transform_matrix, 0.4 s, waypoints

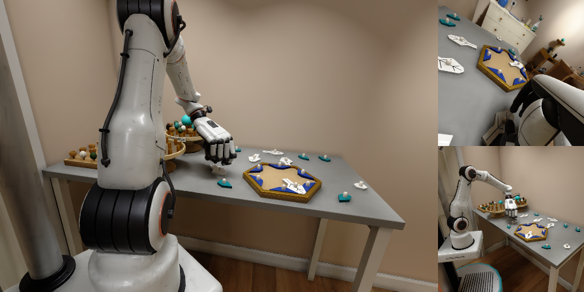R 490 213 34, 0 -5 -100, 13 -99 5, 7, tips 24 46 155, 25 88 156, 9 61 105, -14 57 94, -30 55 85. Base. Camera -46 -300 361, 68 66 -32, 70 -71 3
matrix: 0.992 0.128 -0.001 0.490 0.128 -0.990 -0.053 0.213 -0.008 0.052 -0.999 0.034; gripper: 0.007; thumb: 0.024 0.046 0.155; index: 0.025 0.088 0.156; middle: 0.009 0.061 0.105; ring: -0.014 0.057 0.094; little: -0.030 0.055 0.085
base: 0.000 0.000 0.000

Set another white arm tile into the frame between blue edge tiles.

matrix: 0.992 0.130 -0.003 0.490 0.129 -0.991 -0.043 0.214 -0.008 0.043 -0.999 0.016; thumb: 0.024 0.046 0.154; index: 0.025 0.087 0.156; middle: 0.009 0.062 0.106; little: -0.031 0.056 0.084
